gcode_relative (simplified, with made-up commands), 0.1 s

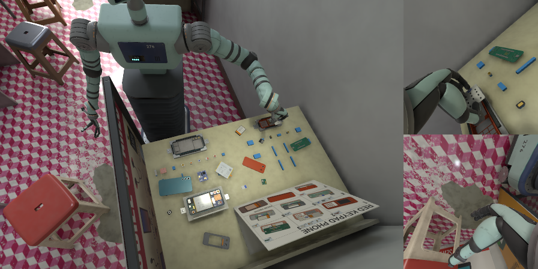R 185 -491 469, 81 -51 -27, 3 50 -87, 81, tips 13 -10 103, 18 89 104, 3 90 105. L 320 641 874, 14 4 -99, 26 -96 0, 20, tips 14 -17 90, 14 -62 92, 5 -37 60. Base. Camera 796 186 1759, -42 7 -91, 4 100 6

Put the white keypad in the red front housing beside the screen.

T1 G91 G1 X-0.1 Y-0.2 Z-0.3
T2 G91 G1 X-2.8 Y-15.6 Z-5.2 A0.0 B0.0 C0.0 S18.3
